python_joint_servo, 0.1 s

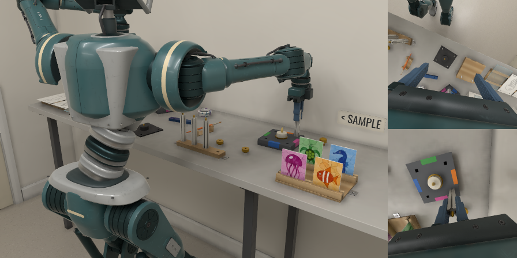R joints 93 39 -106 52 -80 80 -72, 596 -375 102, 1 -1 -100, 99 -12 1, 15. L joints -24 130 38 118 126 -80 46, 366 256 285, 0 0 -100, 0 100 0, 110. Torso joints 374. Base. Camera -747 -707 562, 81 47 -35, 50 -87 -1
right.servo_j([1.622, 0.685, -1.858, 0.901, -1.392, 1.394, -1.259])
right.gripper.move(0.015)
left.servo_j([-0.412, 2.275, 0.658, 2.058, 2.196, -1.389, 0.803])
left.gripper.move(0.110)
torso.move(0.374)
base.move(0.000, 0.000, 0.000)

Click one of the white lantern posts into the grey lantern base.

right.servo_j([1.588, 0.671, -1.858, 0.868, -1.388, 1.371, -1.277])
right.gripper.move(0.007)
left.servo_j([-0.420, 2.284, 0.661, 2.048, 2.199, -1.388, 0.800])
torso.move(0.373)
